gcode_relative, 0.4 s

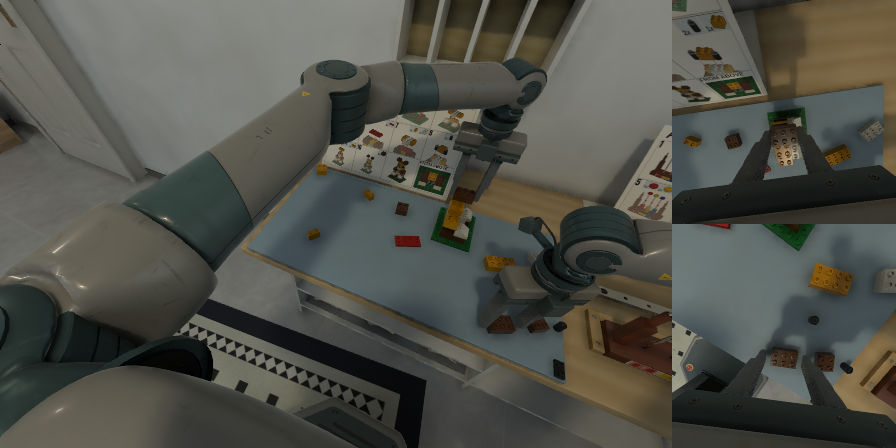R 464 -173 39, 0 0 -100, 42 -91 0, 64. L 728 -37 112, 0 0 -100, 0 -100 0, 46. Camera 127 32 576, 59 29 -75, 43 -90 0

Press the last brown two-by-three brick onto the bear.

T1 G91 G1 X-0.5 Y-0.5 Z-3.5 A0.0 B0.2 C0.1 S24.4
T2 G91 G1 X-1.6 Y0.2 Z-10.1 A0.0 B0.0 C0.0 S36.3
